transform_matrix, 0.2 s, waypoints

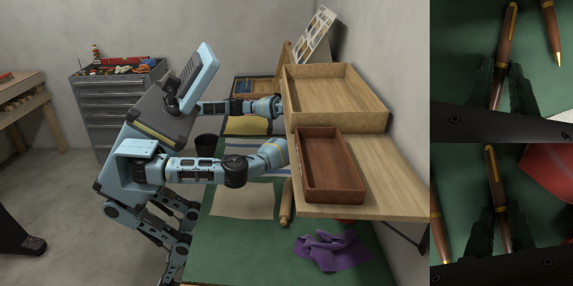R 746 -29 15, 46 2 -89, 4 -100 0, 18. L 751 263 19, 42 -18 -89, -42 -91 -1, 19. Base. Camera 511 -1073 833, -15 84 -52, 99 13 -8
right matrix: 0.889 0.043 0.455 0.746 0.038 -0.999 0.020 -0.029 0.456 0.000 -0.890 0.015; gripper: 0.018
left matrix: 0.808 -0.416 0.417 0.751 -0.373 -0.909 -0.183 0.263 0.455 -0.007 -0.890 0.019; gripper: 0.019
base: 0.000 0.000 0.000

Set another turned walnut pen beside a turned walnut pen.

right matrix: 0.893 0.042 0.448 0.746 0.039 -0.999 0.016 -0.029 0.449 0.003 -0.894 0.015; gripper: 0.010
left matrix: 0.809 -0.416 0.416 0.751 -0.373 -0.910 -0.183 0.263 0.455 -0.007 -0.890 0.019; gripper: 0.009
